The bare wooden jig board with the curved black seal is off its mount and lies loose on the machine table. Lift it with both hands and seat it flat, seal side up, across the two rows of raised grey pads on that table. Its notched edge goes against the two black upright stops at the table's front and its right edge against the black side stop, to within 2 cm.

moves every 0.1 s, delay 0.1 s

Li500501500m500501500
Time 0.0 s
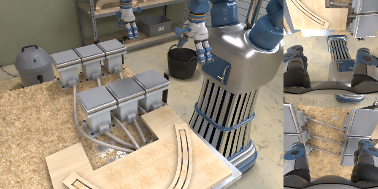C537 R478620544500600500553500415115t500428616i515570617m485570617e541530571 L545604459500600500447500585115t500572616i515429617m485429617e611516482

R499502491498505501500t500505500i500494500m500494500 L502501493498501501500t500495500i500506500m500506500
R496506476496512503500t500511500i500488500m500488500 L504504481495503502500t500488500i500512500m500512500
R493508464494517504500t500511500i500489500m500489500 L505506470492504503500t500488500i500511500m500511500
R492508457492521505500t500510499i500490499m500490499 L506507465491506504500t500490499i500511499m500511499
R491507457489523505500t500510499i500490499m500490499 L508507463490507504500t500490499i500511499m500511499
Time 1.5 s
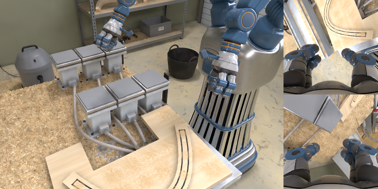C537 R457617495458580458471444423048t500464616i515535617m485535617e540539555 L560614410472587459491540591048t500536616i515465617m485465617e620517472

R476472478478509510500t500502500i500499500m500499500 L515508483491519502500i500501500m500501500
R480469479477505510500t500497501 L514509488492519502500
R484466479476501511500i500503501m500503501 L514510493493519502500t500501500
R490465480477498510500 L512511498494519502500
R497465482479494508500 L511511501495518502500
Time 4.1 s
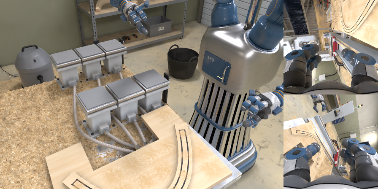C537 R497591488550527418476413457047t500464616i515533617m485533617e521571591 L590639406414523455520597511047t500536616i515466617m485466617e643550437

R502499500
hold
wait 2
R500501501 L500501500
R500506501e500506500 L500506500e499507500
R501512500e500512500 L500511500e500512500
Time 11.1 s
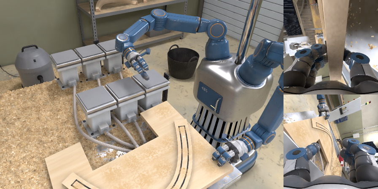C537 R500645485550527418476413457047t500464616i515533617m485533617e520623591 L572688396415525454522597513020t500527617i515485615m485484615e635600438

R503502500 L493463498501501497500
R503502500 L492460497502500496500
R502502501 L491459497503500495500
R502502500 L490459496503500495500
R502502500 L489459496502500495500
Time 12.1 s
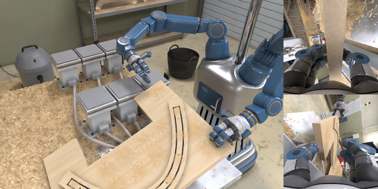C537 R502648484551526418476413457047t500464616i515533617m485533617e520625590 L564656392420543458538590522019t500527617i515485614m485485615e641574455

L494480498
L497487499
hold
hold
hold
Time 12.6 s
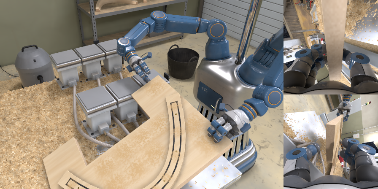C537 R502649483551527418476413457047t500464616i515533617m485533617e520625590 L561648390422548459542588524019t500527617i515485615m485485615e642572457

hold
hold
R500498503
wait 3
R507503492
R512507482
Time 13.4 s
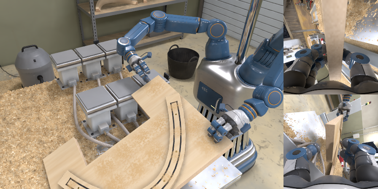C537 R502649483550527418476413457047t500464616i515533617m485533617e520625591 L561648390422548459542588524019t500527617i515485615m485485615e642572457

R514506478
R512503480t500503500i500498500m500498500
R511502482t500505500i500496500m500496500
R510501485t500505500
R508500487t500505500i500496500m500496500
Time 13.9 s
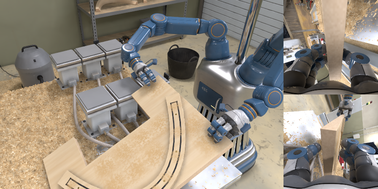C537 R508652473551527418476413457043t500466616i515532617m485532617e520626584 L561648390422548459542588524019t500527617i515485615m485485615e642572457

R507499490t500505500i500496500m500496500
R505499495t500505500i500496500m500496500
R502499499t500505500i500496500m500496500
Rt500505500i500496500m500496500
Rt500505500i500496500m500496500
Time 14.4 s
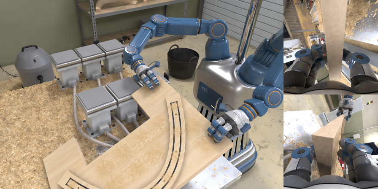C537 R511652468551527418476413457030t500474616i515526617m485526617e520627580 L561648390422548459542588524019t500527617i515485615m485485615e642572457

Rt500505500i500496500m500496500
Rt500500499i500496500m500496500
Rt500501499i500499500m500499500
Rt500507497i500496498m500496498
Rt500514493i500491496m500491496
R501499502500500499500t500518490i500487494m500487494
hold
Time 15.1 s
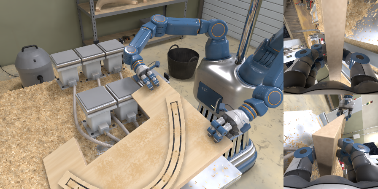C537 R511652468551527418476413457022t500478615i515523617m485523617e520627580 L561648390422548459542588523019t500527617i515485615m485485615e642572457

Ri500487494m500487494
R500498502
R500496502 L501495502
R499495501 L502497502
R499493500 L503499502
R499493500 L504501502
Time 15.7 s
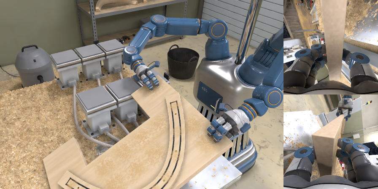C537 R511652468551526418475413457021t500478615i515522617m485522617e520627580 L561648390422547459541588523019t500526617i515485615m485485615e642572457

R502494500499499501500 L506504502
R504496501499499502500 L509507503500499501500i500509495
R507496501499499503500 L512510503501499502500
R509496502499499503500i500491495m500491495 L515512504501499503500
R512496502498498503500 L518514505501499504500
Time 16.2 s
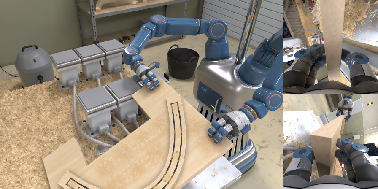C537 R511653468551527419477413457021t500476616i515520616m485520616e520627580 L562650391421546459539589523019t500525616i515483615m485483615e642573456

R515498503499497504500 L521518506502499505500
R520498503499497505500 L524521507502499505500
R524498502499497505500 L527522506503499506500
R528496501500498505500 L530521505504500506500
R532493500501498505500t500519489i500491495m501491495 L531521504504500506500
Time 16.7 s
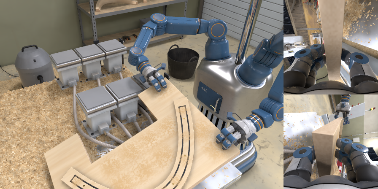C537 R520655469553530420487410457020t500476616i515519616m484519616e520626583 L571661392417538459529592526019t500525616i515483615m485483615e644577451

R534491499501498505500 L532519502504500506500t500481490m500510495
R535490498501498504500 L531517501504501506500
R535490497501498504500 L530515501505501505500
R535489497501498503500 L530515501505501505500
R534489498502499503500 L529514502505502505500
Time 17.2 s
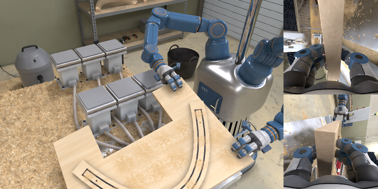C537 R537654468552536423496411455020t500476616i515519616m484519615e521617585 L586670392413530461518593532019t500525617i515483615m485483616e649585445

R535489498502499503500 L528514502505502505500
R535489498502498503500 L527514503505502505500
R534489499502498503500 L526514505505502505500
R533485500502499503500 L524513505506502504500
R534485501502500503500 L523512506506503504500
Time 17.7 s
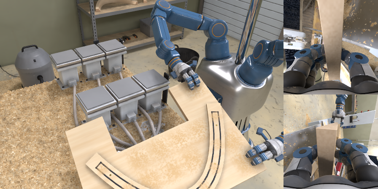C537 R553650467551542425502412452020t500476616i515518615m484519615e524607582 L599677391409525466511592538019t500525617i515483615m484483615e655593440

R535487501502500502500 L523511505505503504500
R535488501502499502500 L522511505505503504500
R532489501502499501500 L519510505505503504500
R529490502502500501500 L517508506504503503500
R525491502m501492496 L515506506504502502500
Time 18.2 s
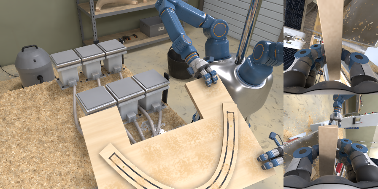C537 R572646466549548428506415448020t500476616i514518615m484518615e530594578 L611684392406519472505589546019t500525617i515483615m484483615e660601436

R522492502 L513505506503502502500
R518493502 L510504505503502502500
R515494502 L508503505503502501500
R509494502 L504501504
L501500504
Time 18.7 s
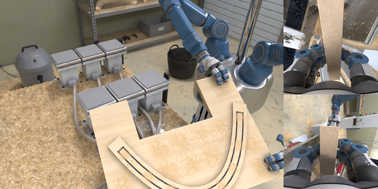C537 R582644467549549428507416447019t500476616i514518615m484518615e534588575 L618687393404517476503587550019t500525617i515483615m484483615e664606435

hold
R501496501
L499500504
R499496506500499499500 L497500509
R497496512501498499500 L495500515
R496496518501497499500 L493500521t500482490i502510494m502510494
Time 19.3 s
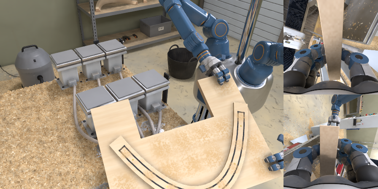C537 R583644468549549428507416447019t500476616i514518615m484518615e534588576 L618687394404517476503587550019t500525617i515483615m484484615e664605435

R496495523500497499500 L491499525
R495496528501496499500 L489499529
R494497531501495498500 L487499531
R493498532502495497500 L486498531500502500500
R494500531501494497500 L486495528499502500500
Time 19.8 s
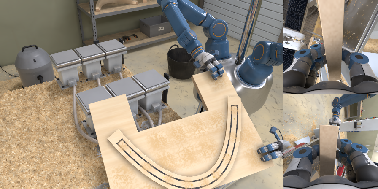C537 R579644479554550432509417446019t500476616i514518615m483518615e531591587 L615687405405518476503587550019t500525616i515483615m484484615e663602436

R497503523498493497500 L489488515496502500500
R500507514495493497500 L493481500494502499500
R501509508493495497500 L494475492491502499500t500480489i500508496m500508496
R501512509492496497500t500517490i503489494m503491496 L493468490488502500500
R500511510490496497500 L492464492487502500500
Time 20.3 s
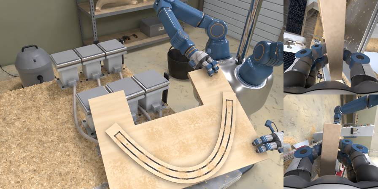C537 R577646488562544435510414451019t500478616i513521616m482519615e526602597 L612683410405519477507590544019t500528617i515485614m485486614e662596439

R500510509490497497500 L491463494488502500500
R501509509490497498500 L490462495488502500500
R501509509490497498500 L489461497488502500500
R502510511490498498500 L487461501488503501500
R503511515491499499500 L485464506488504501500
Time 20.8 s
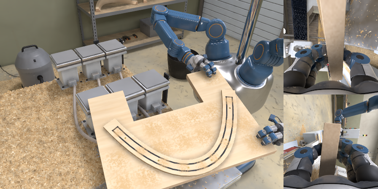C537 R576651490566528430508405469019t500478616i513521616m482520615e522622602 L611669405405518475512596523019t500528617i515486614m484486614e662584446

R503511519492500499500 L481469511489505502500
R503510522494500499500 L478475515492505502500
R503508523496501500500t500515491i504487493m503489495 L478482517495505502500
R505505522498501500500 L481487518497505502500
R506503519500501500500 L485490517498505502500
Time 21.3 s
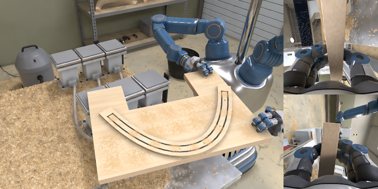C537 R574655498564515424505401485019t500478616i513521616m482520615e524638614 L604656409403515479515599505019t500528617i515486614m485486614e661577452

R505502516501501500500 L488492514499504502500
R505502511 L491493510
hold
hold
hold
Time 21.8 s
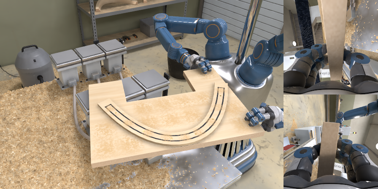C537 R575656503561514422505401486019t500478616i513520616m483519615e527639621 L600655414402514483514599502019t500528617i515486614m485486614e660576453

R504504502t500509496i502494497m501495498 L499494502
Rt500501500i500499500m500499500 L501494501
Rt500499500i500501500m500501500
Rt500499500i500502500m500501500
Rt500498499i500502500m500502500 L501494502
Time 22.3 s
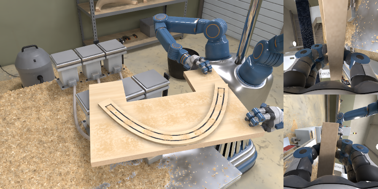C537 R575657503561514422505401486022t500476617i513521616m482520615e527639621 L600655413402514484514599502019t500528617i515486614m485486614e660576453

Rt500498499i500503500m500502500
Rt500490499i501510500m501511501
R499500503t500490500i502514501m502515502
R494498512i502510501m502514502
R488495523i501505501m502506501
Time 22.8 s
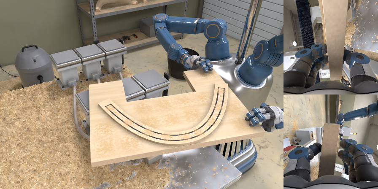C537 R575657504562515423505401485041t500467616i514531617m483531617e527639621 L600655414402514484513599502019t500528617i515486614m485486614e660576453

R483490530m501501500
R478485530502501502500
R472480521506504504500m500499500
R467477510510507506500
R463480500510510507500
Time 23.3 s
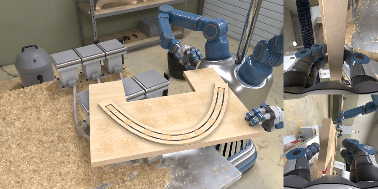C537 R565651516559520422507402481047t500465616i515534617m485535617e535630636 L600655414402514484513599502019t500528617i515486614m485486614e660576453

R461486493507512505500
R464492490504515502500
R468497489501517501500
R472499489500517501500
R473499489500517500500
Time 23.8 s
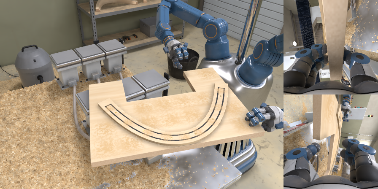C537 R545644512537533413507406467047t500465616i515534617m485534617e538612635 L600655414402514484513599502019t500528617i515486614m485486614e660576453

R473500487500517500500
R472500486500517501500
R471499483501517500500
R471499480501517499500
R472499477502517498500
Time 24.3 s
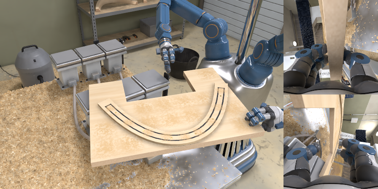C537 R528645503506535406495406465047t500465616i515534617m485534617e537605629 L600655414402514484513599502019t500528617i515486614m485486614e660576453

R472499474503517497500
R472499471503516497500
R471499469503515498500
R470499467502513498500
R470501466501511499500
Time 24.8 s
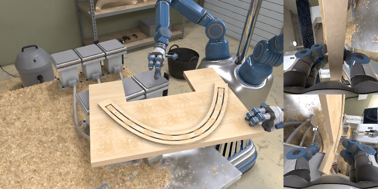C537 R514645488482539410482408464047t500465616i515534617m485534617e534592608 L600655414402514484513599502019t500528617i515486614m485486614e660576453

R472508466501509499500
R475515467501507500500
R480520469500504501500e487521465
R484522473499503501500e487526471
R487521477e490524476
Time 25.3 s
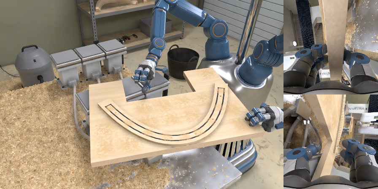C537 R498651468469540414476409467047t500465616i515534617m485534617e529595585 L600655414402514484513599502019t500528617i515486614m485486614e660576453

R491517481e492522480
R496510490e496512489
R499503498e499504496
hold
hold
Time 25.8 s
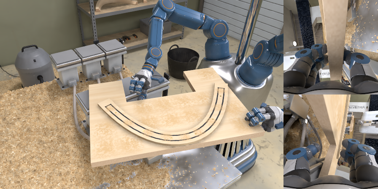C537 R494658461468539414476409467047t500465616i515534617m485534617e526603577 L600655414402514484513599502019t500528617i515486614m485486614e660576453

hold
hold
L501494502
L502493503
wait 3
R498504490499501500500
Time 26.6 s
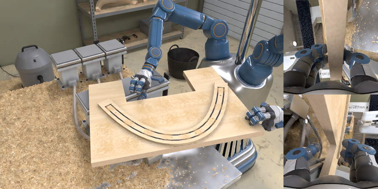C537 R494658461468539414476409467047t500465616i515534617m485534617e526603577 L600654414402514484513599502019t500528617i515486614m485486614e660576453

R495508479
R495507474499500500500
R495503475t500503500i500497500m500498500 L501495501
R495501478t500505500i500495500m500496500
R496500481t500505500i500495500m500496500
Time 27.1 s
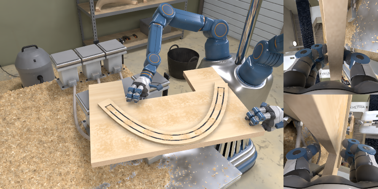C537 R492661450468539414475408468046t500465616i515533617m485534617e526608566 L600654414402514484513599502019t500528617i515486614m485486614e660576453

R497499484t500505500i500495500m500496500
R498499487t500505500i500495500m500496500
R499498494t500505500i500495500m500496500
R500498499t500505500i500495500m500496500
Rt500499500i500495500m500496500
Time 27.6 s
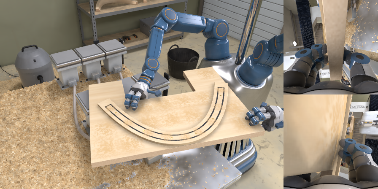C537 R490661442468539414475408468033t500472616i515527618m485529617e528611558 L600654414402514484513599502019t500528617i515486614m485486614e660576453

Rt500498500i500494500m500496500
Rt500498500i500499500m500495500
Rt500501500i500499499m500499500
Rt500508497i500494497m500496498
Rt500514494i500489495m500491496
Rt500517491i500485492m500487493
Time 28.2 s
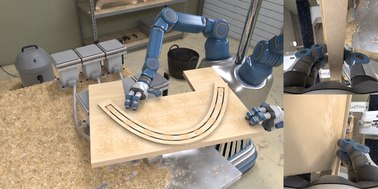C537 R490661442468538413476408469026t500475615i515523617m485525617e528611558 L600654414402514484513599502019t500528617i515486614m485486614e660576453

Rt500514493
Ri500485493m500487494
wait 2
R501496502
R500493502t500512494i500487493m500489494 L501496502
R500490502t500509496i500489495m500491496 L501497502
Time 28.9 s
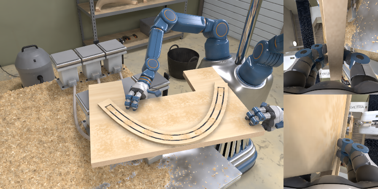C537 R490661442468538413476408469023t500477615i515521617m485524617e528611558 L600654414402514484513599502019t500528617i515486614m485486614e660576453

R500488502t500511494i500488494m500490495
R500486502t500514493i500488494m500490496 L502497502
R501485502t500516492 L502497502
R501483502t500518491m500493497 L502497502500500502500i501508496
R501482503500500501500t500519490 L501496502t500479489m501506497
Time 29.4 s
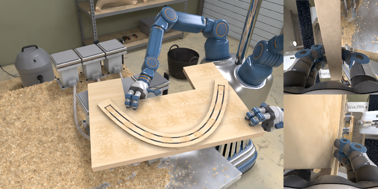C537 R490660442468538413475408469021t500472616i515515614m485517614e529609558 L600655414402513484513599503019t500527617i514484615m484486614e660576453

R500479504500501503500 L501496502499501503500i503510495
R500478506499501503500 L500495503498501503500
R499472509499501503500m500498499 L497494502498501503500
R497472512498501504500 L493491502498502503500
R491474516496501505500i500498499 L486489501498504502500
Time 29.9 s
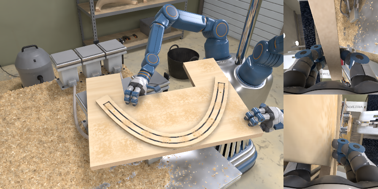C537 R488654443466536413479407470020t500469617i515511612m485514613e530605559 L598654414402509485509600503019t500527617i513483615m484486614e659578452

R487482520494501505500 L480488500499505501500
R480483525492501506500 L472488500499507500500
R478484529492502506500 L467489501499508500500
R477484531492503507500 L465491500499507500500
R477485530493503507500e489531531 L464492500500507500500
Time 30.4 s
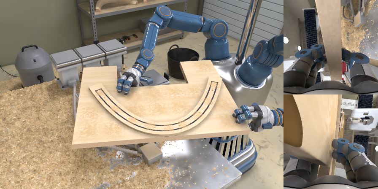C537 R479648453460523411487403480020t500469617i515511613m485513612e524613573 L584651413400507496507600501019t500527617i514484615m485486614e654579450

R477487530494504505500e493524528 L464493500500506500500
R478488530496505503500e496513520 L463494501500504500500
R480488529497506502500e499504518 L465495501500503500500
R481489528498506501500e500499515 L465495501
R481489528499506501500e500497513 L464495501
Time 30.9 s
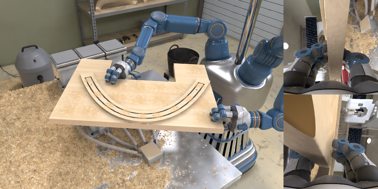C537 R465647469450513414493401489020t500469617i515511613m485513612e520624586 L563649412400507506507600500019t500527617i516486614m487485615e645583446

R481489528499506501500e500499513 L464496502500499499500
R482489527499505501500e500499512 L464495502
R483489527499505502500e500497510 L465495503499499499500i500506496m498507495
R483489526499505502500e501496510 L464495503499498499500
R483489526499505501500e501498510 L464495504
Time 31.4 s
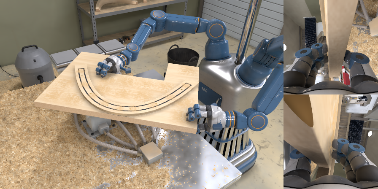C537 R452647483441512421493401490020t500469617i515511613m485513612e520624594 L541649412401508507509600500019t500527617i517487613m487485615e635588445

R483489526499506501500e500499508 L464494504i499505498
R483489525499506501500e501498508 L465495504
R484490524499505501500e501498507 L465496505
R483491524499505501500e501494504 L465497506500499499500
R484493523499506501500e501496504 L464497506500500499500
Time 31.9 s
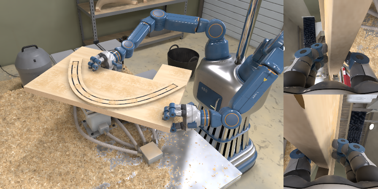C537 R441647495432512427492401492020t500469617i515511613m485513612e521625598 L520650414401509506509600500019t500527617i517486613m486485615e623594444

R484493523499506501500e501498504 L465498506499501500500
R485494522500506501500e501500504 L466499505499502500500
R486494521500506501500e500500502 L467500506500503500500
R488494518499505501500e500500501 L472499505500504501500
R490494515499504501500e500500500 L476498505499504501500
